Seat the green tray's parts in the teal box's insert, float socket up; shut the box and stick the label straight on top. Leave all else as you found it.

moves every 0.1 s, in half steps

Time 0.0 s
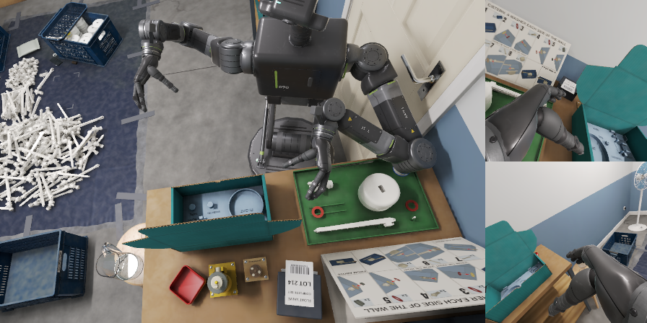C565 R407675385548555431419496441096t515488623i521606624m504606625r487607622l472604602e415704490 L514693317424545453449505586096t515512623i521394624m504394625r487393622l472396602e604707339

R503498499 L503500499
R503494499 L503494499e494508504
R502484501e493500492 L502484501e485522513
R502472501e486496487 L502472501e477526522
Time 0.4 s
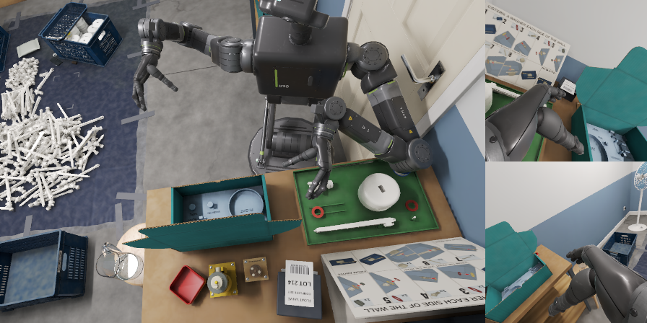C565 R407673385548555431419496441096t515488623i521606624m504606625r487607622l472604602e415704489 L514691318424545453450505586096t515512623i521394624m504394625r487393622l472396602e603709340

R501460503e484484486 L502460501e477518531
R504452502500500500500e483470488 L502450501497500501500e477506536
R504442500e481464485 L502444501e472500533
R504492502e503498503 L503496497500500500500
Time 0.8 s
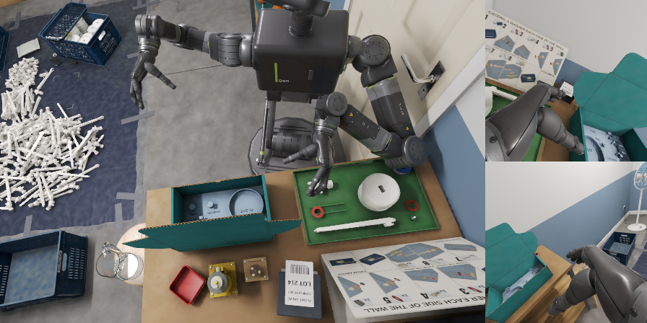C565 R407670384548556432420497441096t515488623i521606624m504606625r487607622l472604602e411702486 L514687318424545453449506586096t515512623i521394624m504394625r487393622l472396602e600711343

hold
hold
hold
hold
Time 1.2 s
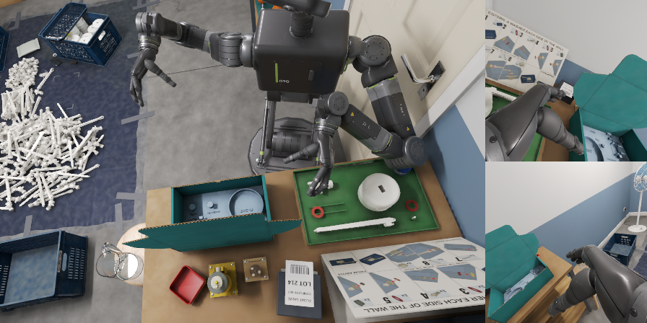C565 R407669386548555431419496441096t515488623i521606624m504606625r487607622l472604602e412701487 L514686318424545453450505586096t515512623i521394624m504394625r487393622l472396602e600710343

hold
Le514472493
Le526448486
L503498497e532434484
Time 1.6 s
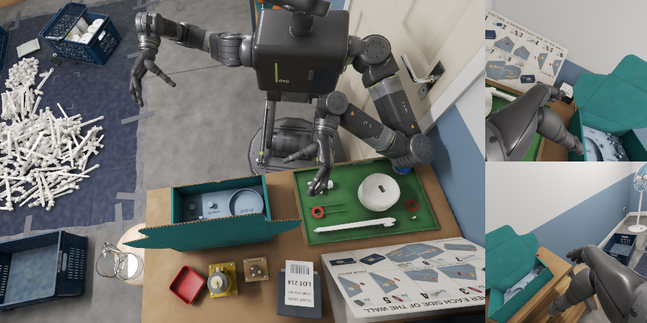C565 R407669386548554431419496441096t515488623i521606624m504606625r487607622l472604602e412701487 L514686318424545453450506586096t515512623i521394624m504394625r487393622l472396602e603705342

Le528434486
Le522438490
hold
L503500499
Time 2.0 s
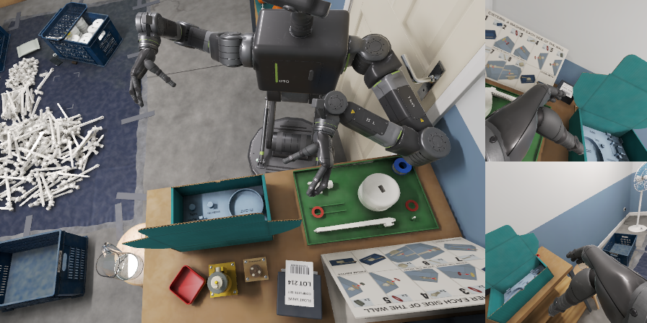C565 R407669386548554431419496441096t515488623i521606624m504606625r487607622l472604602e412701487 L514686318424545453450505586096t515512623i521394624m504394625r487393622l472396602e607694340

hold
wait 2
R503494499 L503494499
R502484501e493500490 L502484501e487522509
R502470501e488494483 L502470501e477534520
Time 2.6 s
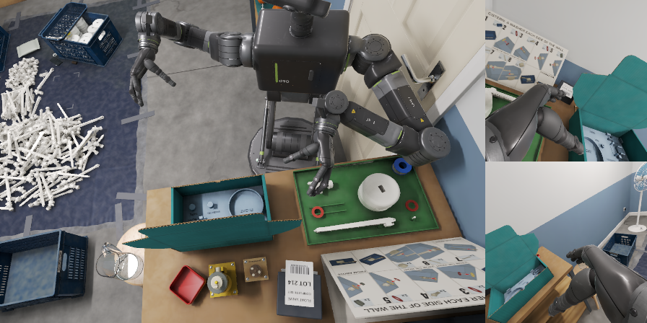C565 R407668386548554431419496441096t515488623i521606624m504606625r487607622l472604602e412701487 L514685318424545453450506586096t515512623i521394624m504394625r487393622l472396602e606695340

R502456501497500501500e486480483 L502458501e473530530
R502448501e483470484 L503450499497498501500e473514530
R504440500e477462478 L503440499e468506527
R503444499e480460482 L503446499e473498525
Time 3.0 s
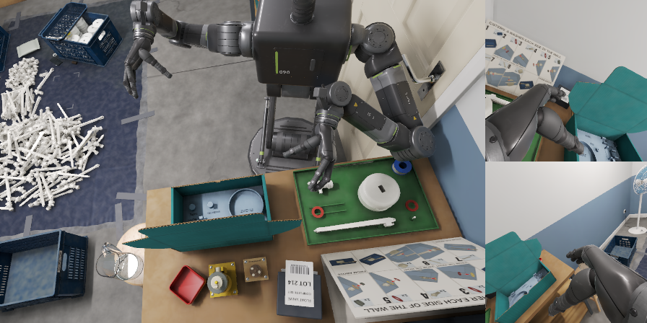C565 R407657387548554430419495441096t515488623i521606624m504606625r487607622l472604602e408696483 L514674318424544452449506586096t515512623i521394624m504394625r487393622l472396602e601699346

R502456496e489464491 L501456498e482490525
R502456496e491462491 L502458496e482486525
R503456497e493462492 L502458496500500500500e485484524
R503456499e493462490 L501458498e483484523
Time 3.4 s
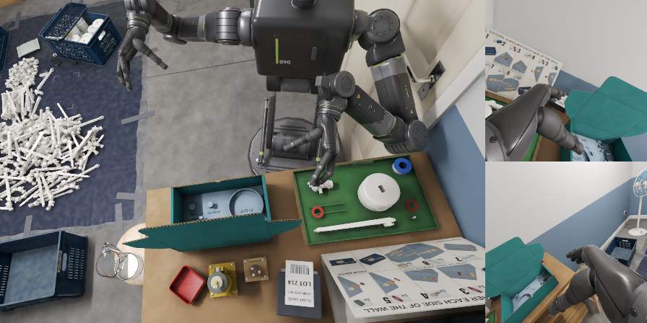C565 R407648386548554430419495441096t515488623i521606624m504606625r487607622l472604602e406688481 L514665318424544452449506586096t515512623i521394624m504394625r487393622l472396602e597696350

R501456498e493462490 L503456499e481482522
R502456496e492462490 L502456496e479484521
R502458496e493464490 L502462496e481484522
R502460496e496466489 L502464496502500501500e481484522
